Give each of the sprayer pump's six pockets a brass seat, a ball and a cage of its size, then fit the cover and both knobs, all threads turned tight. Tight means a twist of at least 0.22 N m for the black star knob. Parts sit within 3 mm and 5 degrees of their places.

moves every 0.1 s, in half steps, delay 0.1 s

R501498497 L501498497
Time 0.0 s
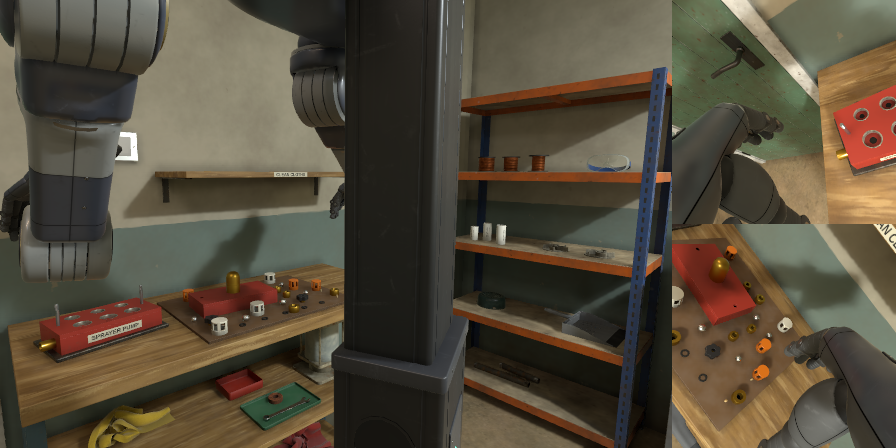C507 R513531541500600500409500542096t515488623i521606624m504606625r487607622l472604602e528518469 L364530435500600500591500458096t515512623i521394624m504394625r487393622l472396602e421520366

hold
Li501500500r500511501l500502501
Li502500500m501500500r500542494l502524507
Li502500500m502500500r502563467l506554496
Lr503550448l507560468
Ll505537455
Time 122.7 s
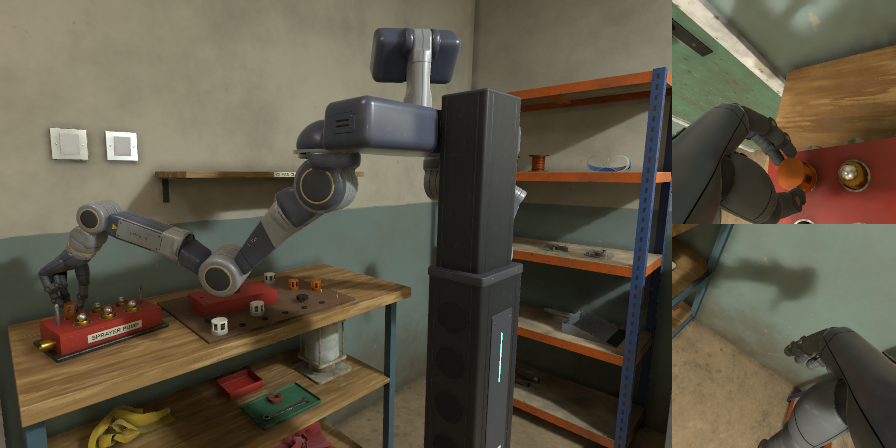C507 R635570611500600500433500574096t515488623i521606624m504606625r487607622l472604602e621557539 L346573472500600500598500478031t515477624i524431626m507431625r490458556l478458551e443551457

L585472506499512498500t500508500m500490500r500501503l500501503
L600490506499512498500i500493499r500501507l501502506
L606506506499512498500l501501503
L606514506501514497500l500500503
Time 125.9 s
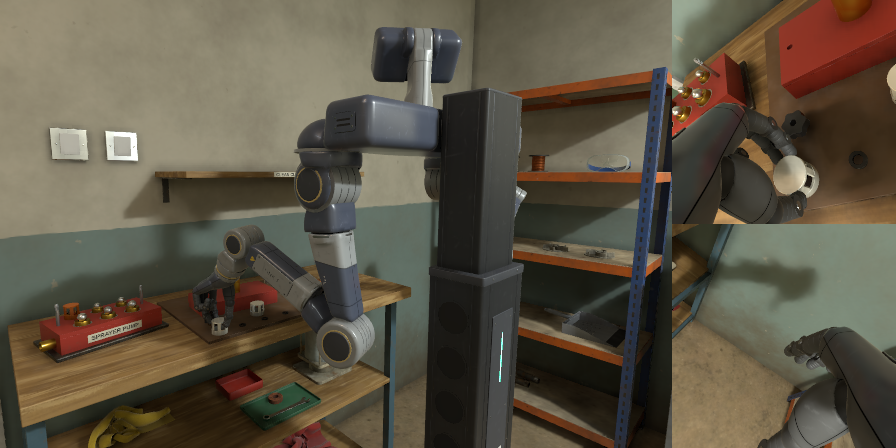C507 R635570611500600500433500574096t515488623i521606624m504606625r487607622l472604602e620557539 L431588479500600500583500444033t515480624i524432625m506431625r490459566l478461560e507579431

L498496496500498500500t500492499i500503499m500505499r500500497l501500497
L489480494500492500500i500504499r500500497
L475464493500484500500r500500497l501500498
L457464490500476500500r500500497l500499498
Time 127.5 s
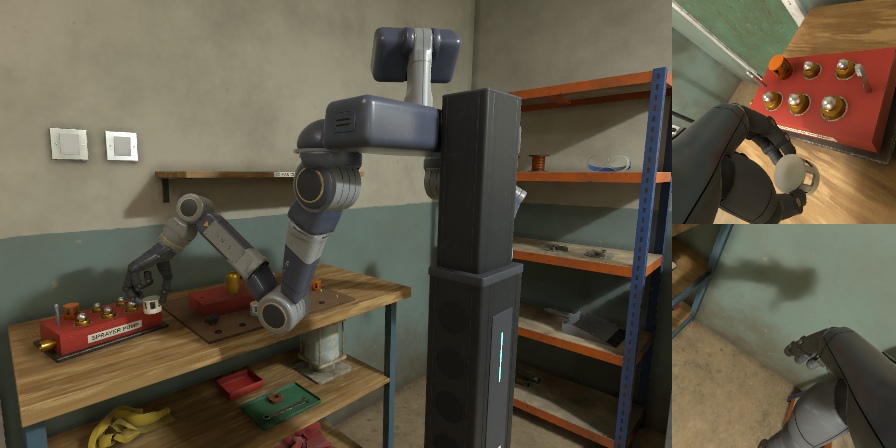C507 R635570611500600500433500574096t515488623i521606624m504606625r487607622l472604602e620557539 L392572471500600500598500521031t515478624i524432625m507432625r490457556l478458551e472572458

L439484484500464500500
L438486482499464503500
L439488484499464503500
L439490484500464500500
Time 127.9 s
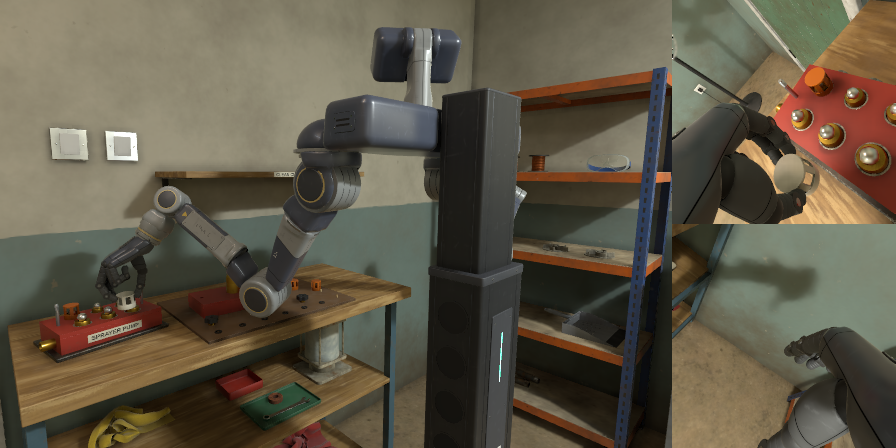C507 R635570611500600500433500574096t515488623i521606624m504606625r487607622l472604602e620557539 L379568468500600500588500547031t515477624i524432625m507432625r490457556l478458551e462565464

L439492484500464500500
L439496484501464502500
L444502484501466502500
L454508489501474502500
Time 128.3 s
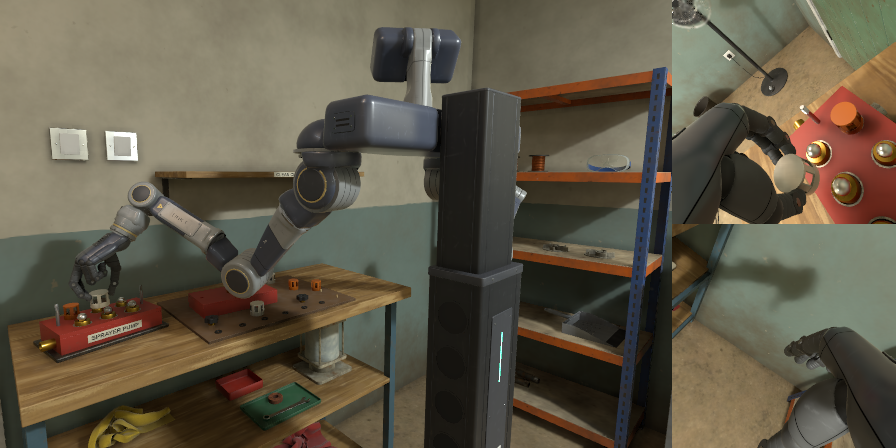C507 R635570611500600500433500574096t515488623i521606624m504606625r487607622l472604602e620556539 L365567465501600500572500569031t515477624i524432625m507432625r490457556l478458551e451554467

L468512490500482500500
L484508494500490500500
hold
hold
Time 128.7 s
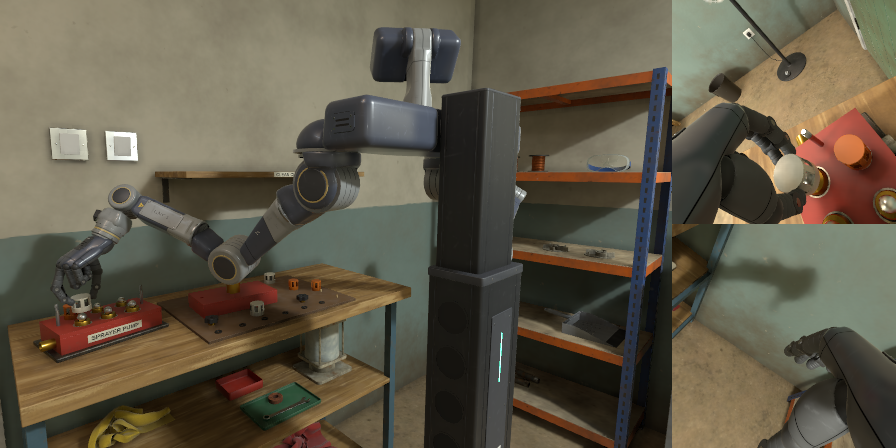C507 R635570611500600500433500574096t515488623i521606624m504606625r487607622l472604602e620556539 L358569463501600500561500579031t515477624i524432625m507432625r490457556l478458551e445548468

hold
hold
L500514496
L501528493
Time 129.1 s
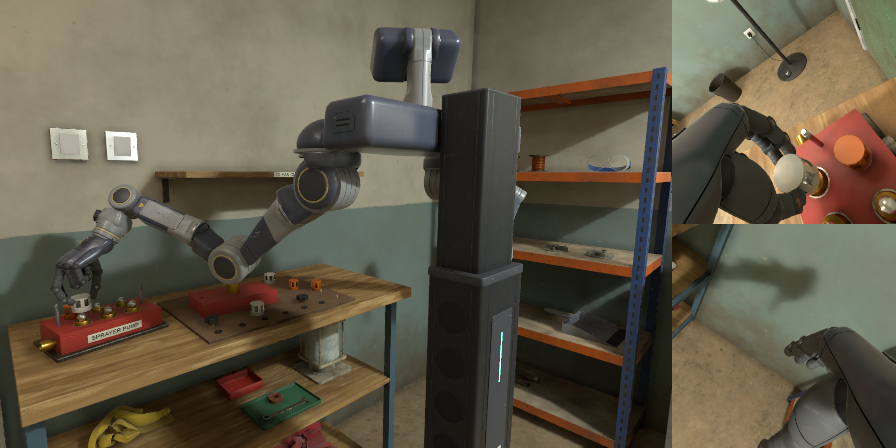C507 R635570611500600500433500574096t515488623i521606624m504606625r487607622l472604602e620557539 L358569463500600500561500579031t515477624i524432625m507432625r490457556l478458551e445548468

L501532493
L500528496
L501522497
L501516497t499491498m499507497
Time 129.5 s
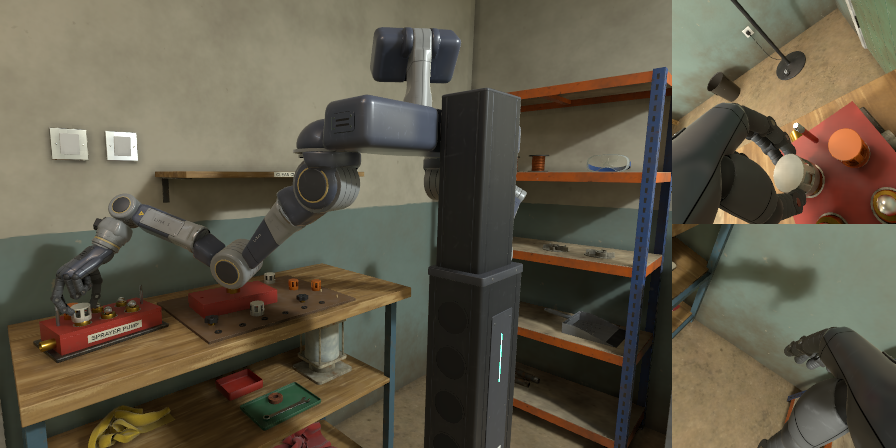C507 R635570611500600500433500574096t515488623i521606624m504606625r487607622l472604602e620556539 L358575462500600500561500579031t515477624i524432625m507432625r490457556l478458551e446550467

L499508498
hold
L501502497
hold
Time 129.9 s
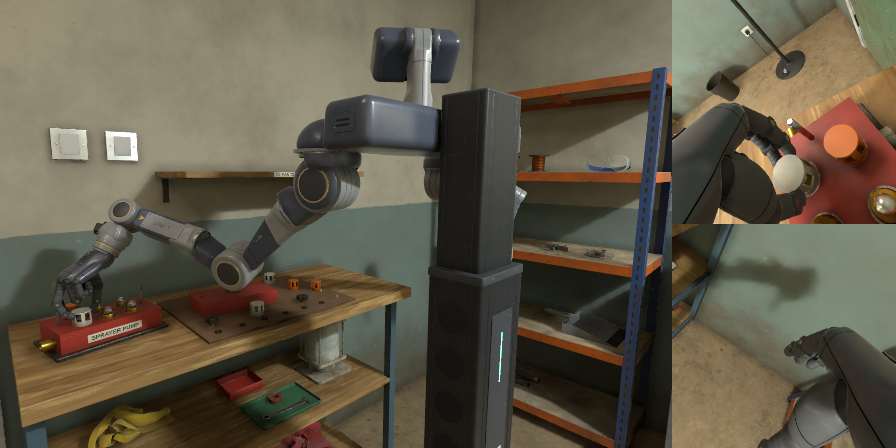C507 R635570611500600500433500574096t515488623i521606624m504606625r487607622l472604602e620556539 L358577462500600500561500579031t514478624i523432625m506433624r490457556l478458551e447551466

Lt500492499i500502500m500504499
L501500497t500497500i500501500m500501500
L501498497t500501500i500499500m500499500
Lt500502500i500498500m500498500
L502494499t500503500i500496500m500497500
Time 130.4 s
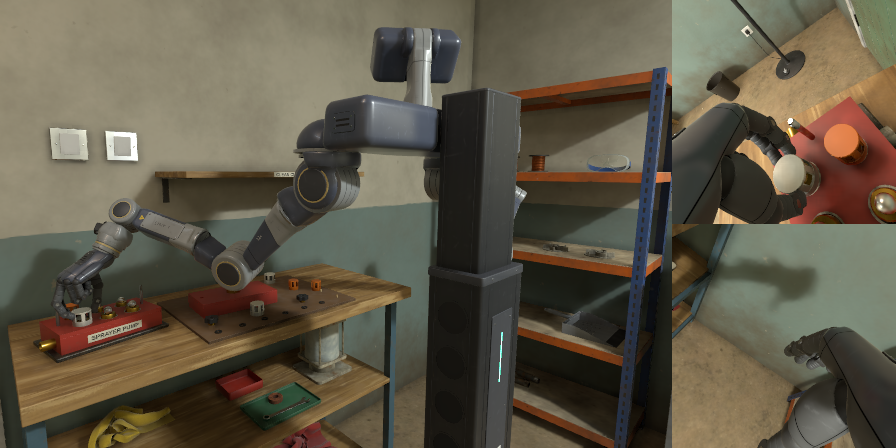C507 R635570611500600500433500574096t515488623i521606624m504606625r487607622l472604602e620557539 L358577462500600500561500579033t515479624i524431625m506431625r490457556l478458551e447551466

L512474504500504500500t500504500i500495500m500496500
L527458513500512500500t500507500i500491500m500490500r500500503l501502503
L557464528500522500500t500505500i500492500r500501504l500501503
L583480543500530500500r500502507l501502505
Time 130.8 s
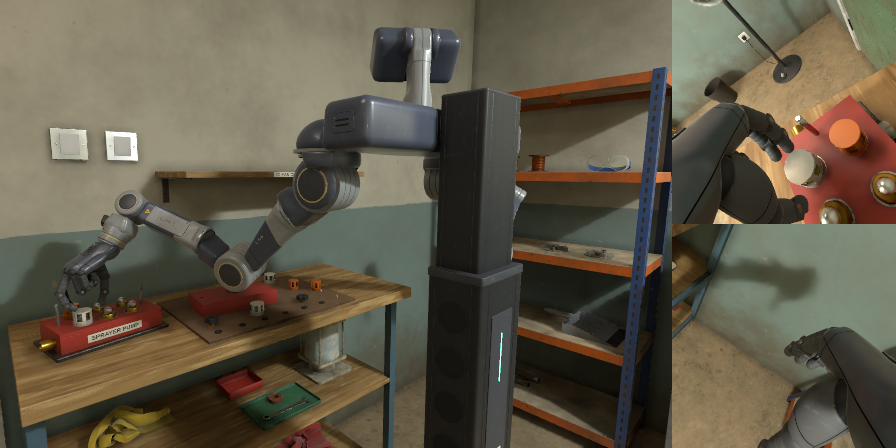C507 R635570611500600500433500574096t515488623i521606624m504606625r487607622l472604602e620557539 L362571465500600500566500575047t515485624i524423625m506424625r490458557l478459552e448552467

L594498550500534500500r500500504l500501503
L594508550500536500500r500500504
L594512550500536500500m501499501l500500502
L596512549501536497500r500500502
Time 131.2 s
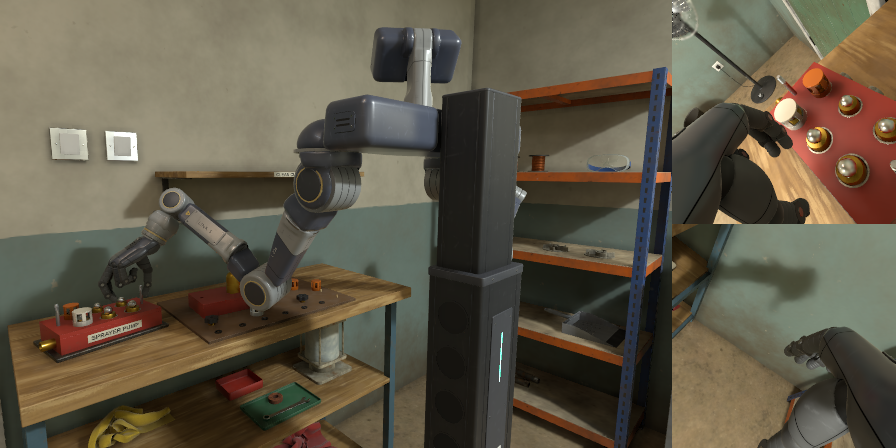C507 R635570611500600500433500574096t515488623i521606624m504606625r487607622l472604602e620557539 L382570476499600500583501556052t514487624i524420625m506420625r490459563l478460556e462563467

L596512549501536497500r500500502
L594514550499536498500l501500502
L594514550499536498500r500501501
L594512550501536497500
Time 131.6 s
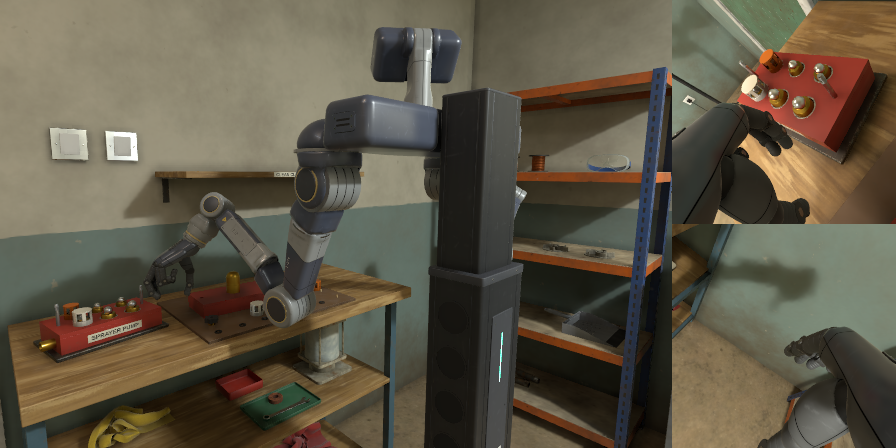C507 R635570611500600500433500574096t515488623i521606624m504606625r487607622l472604602e620556539 L403573487499600499595501532052t514487624i524420625m507419626r490459565l478461559e476572463

L594512550502536499500
L594512550500536500500
L593512548499536498500
L593512548501536497500
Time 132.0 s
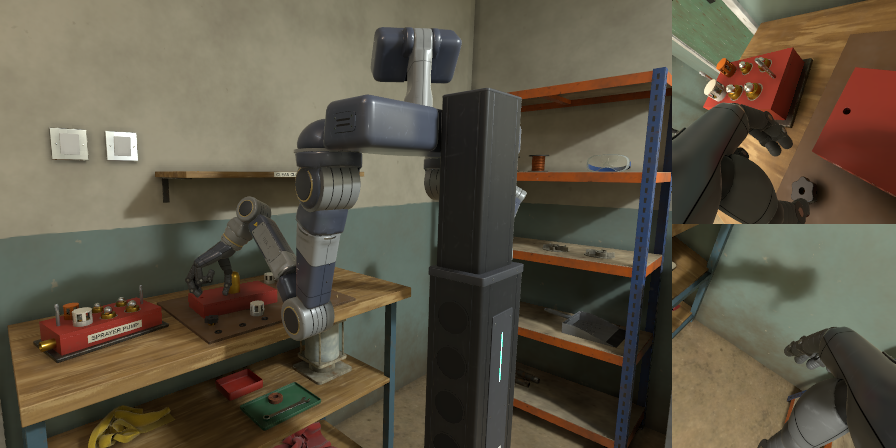C507 R635570611500600500433500574096t515488623i521606624m504606625r487607622l472604602e620557539 L424576498499600500600501505052t514487624i524420625m507419626r490460566l479461559e487577456

L592514549501534497500
L586516545500532500500
L568518534500526500500
L549516523501518497500
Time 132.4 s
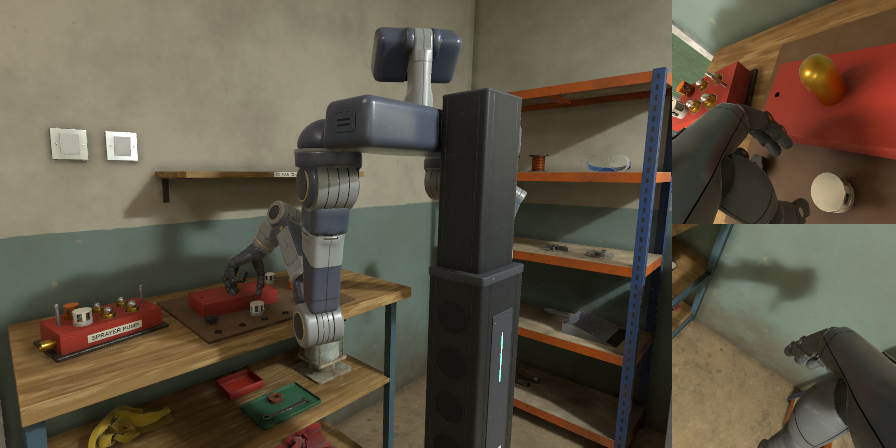C507 R635570611500600500433500574096t515488623i521606624m504606625r487607622l472604602e620557539 L443579508499600499598501480052t514487624i524420625m507419626r490460566l479461559e493579449

L524510512501510497500
hold
hold
hold
hold
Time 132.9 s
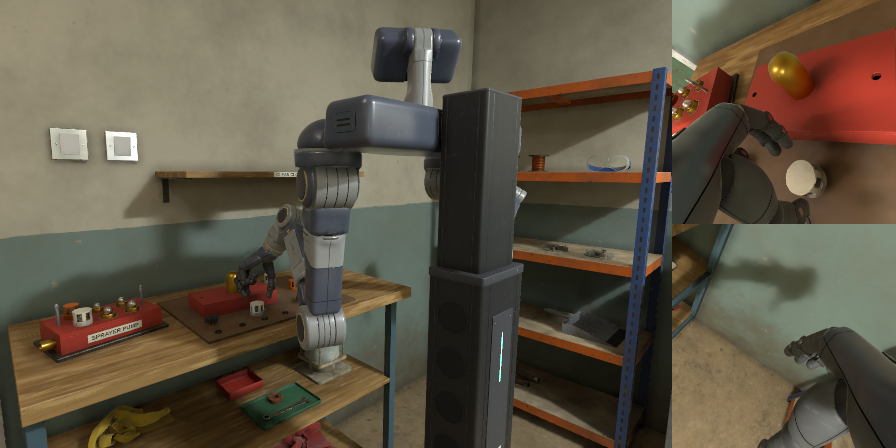C507 R635570611500600500433500574096t515488623i521606624m504606625r487607622l472604602e620557539 L448581511500600500596500474052t514487624i524420625m507419626r490460566l479461559e494579447

hold
L497498497
hold
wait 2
L501516497500498500500t500495500i500505500m500506500
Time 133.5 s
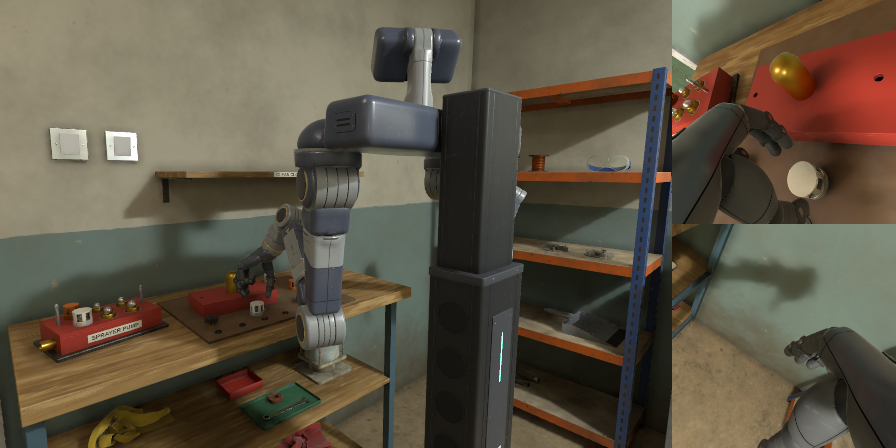C507 R635570611500600500433500574096t515488623i521606624m504606625r487607622l472604602e620557539 L447581511500600500597500474052t514487624i524420625m507419626r490460566l479461559e494579447

L503530497501496502500
L502532495501496502500t500495500i500505500m500506500
L500524496500496500500t500496500i500505500m500506500
L499514498t500496500i500505500m500506500
